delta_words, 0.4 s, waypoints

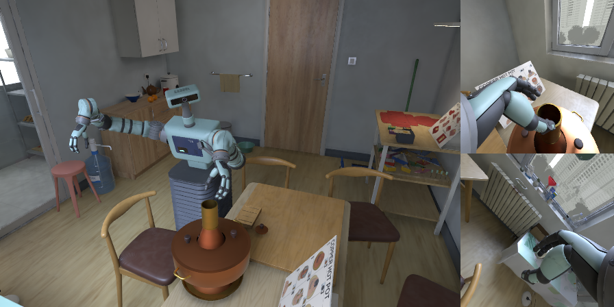R -707 525 1223, 0 100 0, -38 0 -93, 41, tips 13 12 104, 18 66 106, 3 66 105. L -69 526 833, -47 79 -40, -65 0 76, 54, tips 12 -6 105, 18 -71 105, 3 -73 106. Base. Camera 1658, -1 42 91, 100 1 0

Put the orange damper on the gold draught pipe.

R right 1 tipaway 0 open 1t500500500i500500500m500500500 L right 47 down 48 away 53 tipaway 1 ccw 7 close 18t500491500i500509500m500510500 B500500500
